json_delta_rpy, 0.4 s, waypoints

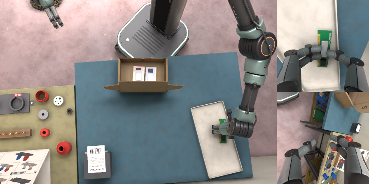R 471 -194 1033, 26 55 -79, 33 72 61, 36, tips 0 -27 146, 12 26 146, -12 25 146. L 333 670 871, 1 0 -100, -65 76 0, 9, tips 0 17 129, 12 -10 130, -12 -10 130. Base. Camera 604 388 2161, -11 -10 -99, -66 75 0

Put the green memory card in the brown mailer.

{"right": {"position": {"x": -0.2, "y": 0.2, "z": 0.2}, "grip": 0.29, "thumb": {"thumb_x": 0.0, "thumb_y": -0.7, "thumb_z": -0.2}, "index": {"index_x": 0.0, "index_y": -0.3, "index_z": -0.1}, "middle": {"middle_x": 0.0, "middle_y": 0.8, "middle_z": 0.1}}, "left": {"position": {"x": 10.8, "y": -12.8, "z": -1.7}, "rotation": {"roll": -0.4, "pitch": -0.2, "yaw": 0.0}, "grip": 0.00, "thumb": {"thumb_x": 0.0, "thumb_y": -5.2, "thumb_z": -1.8}, "index": {"index_x": 0.0, "index_y": 2.2, "index_z": -1.1}, "middle": {"middle_x": 0.0, "middle_y": 2.9, "middle_z": -0.9}}, "base": {"forward": 0.3, "left": 0.5, "turn_left": 0.0}}
